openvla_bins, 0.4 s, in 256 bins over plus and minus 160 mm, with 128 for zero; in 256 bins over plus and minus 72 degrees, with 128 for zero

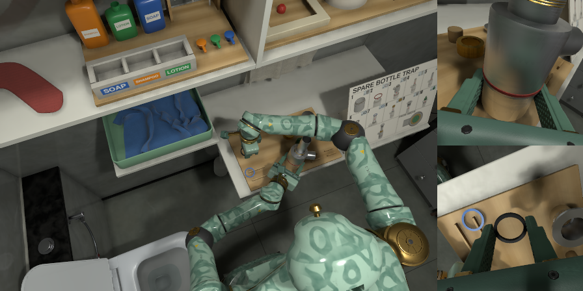R 105 19 1105, 0 42 91, -23 -88 41, 39. L 299 59 1135, 56 -62 55, 82 52 -25, 61. Base. Camera 1898, -1 -43 -90

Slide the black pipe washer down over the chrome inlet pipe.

160 114 83 128 116 103 81 128 128 128 128 128 128 120 128 128 128
